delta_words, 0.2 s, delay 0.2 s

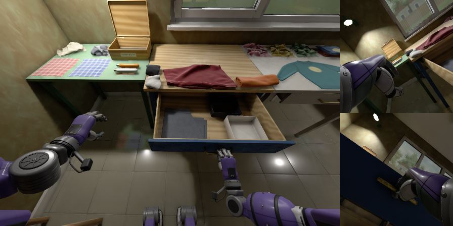R 259 610 199, 0 57 82, 0 -82 57, 0, tips 15 45 123, 21 52 125, 5 48 122, -12 50 121. L -274 400 234, 0 88 47, 0 47 -88, 40, tips 15 -20 124, 21 -75 125, 4 -74 125, -13 -75 121. Base. Head 0 53. Camera 1296, 0 80 61, 100 0 0

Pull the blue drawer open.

R right 1 up 2 near 12 tipaway 0t505528485i498482491m500498499r500498499 L right 0 close 1t500500500i500500500 B500500500
